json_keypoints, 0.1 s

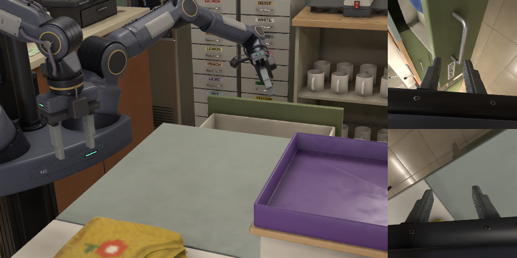R 432 -119 288, 0 0 -100, 1 100 0, 59. L 232 715 138, 71 -42 -56, -24 60 -76, 34. Base. Camera 1350 -613 760, -69 61 -40, 68 74 -4
{"right": {"points": [431.6, -118.9, 408.1, 431.5, -158.4, 288.1, 432.0, -79.4, 288.1]}, "left": {"points": [146.0, 765.6, 205.1, 225.3, 730.9, 117.7, 238.1, 698.6, 158.7]}, "base": [0.0, 0.0, 0.000]}

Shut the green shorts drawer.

{"right": {"points": [431.8, -119.0, 408.0, 431.7, -158.4, 288.0, 432.2, -79.5, 288.0]}, "left": {"points": [142.8, 765.7, 177.5, 228.9, 728.8, 97.7, 241.7, 701.2, 142.6]}}
